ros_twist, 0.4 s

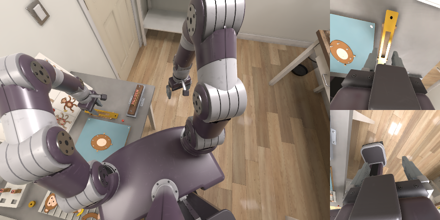R 332 -247 125, 0 0 -100, 0 -100 0, 94. L 441 186 73, 0 1 -100, 82 -58 0, 44. Base. Camera -2 -25 762, 38 -17 -91, -40 -92 0

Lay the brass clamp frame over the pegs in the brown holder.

right_twist: {linear: {x: 0.000, y: 0.000, z: 0.000}, angular: {x: 0.00, y: 0.00, z: 0.00}}
right_gripper: {position: 0.094}
left_twist: {linear: {x: 0.004, y: -0.002, z: -0.093}, angular: {x: -0.02, y: 0.01, z: -0.02}}
left_gripper: {position: 0.044}
cmd_vel: {linear: {x: 0.000, y: 0.000}, angular: {z: 0.000}}
